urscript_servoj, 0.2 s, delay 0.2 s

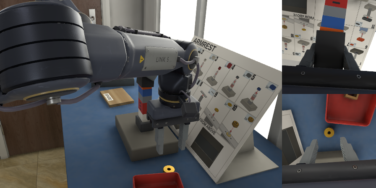R joints 19 64 47 69 -65 76 -54, 595 -167 87, 0 0 -100, -100 0 0, 46. L joints -28 42 2 104 66 -37 -56, 596 7 213, 82 -4 -57, -1 100 -8, 49. Torso joints 573. Base. Camera 368 -645 467, 27 87 -42, 95 -30 0
servoj([0.3329, 1.1243, 0.8223, 1.2123, -1.1287, 1.3262, -0.9430]) # right
rq_move(147) # right
servoj([-0.4821, 0.7377, 0.0292, 1.8221, 1.1486, -0.6408, -0.9796]) # left
rq_move(143) # left
set_torso([0.573])
set_base([0.000, 0.000, 0.0000])

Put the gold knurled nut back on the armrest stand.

servoj([0.3326, 1.1249, 0.8221, 1.2112, -1.1288, 1.3263, -0.9434]) # right
servoj([-0.4800, 0.8113, 0.0237, 1.8493, 0.9847, -0.7382, -0.8415]) # left
rq_move(165) # left
set_base([0.000, 0.000, 0.0003])
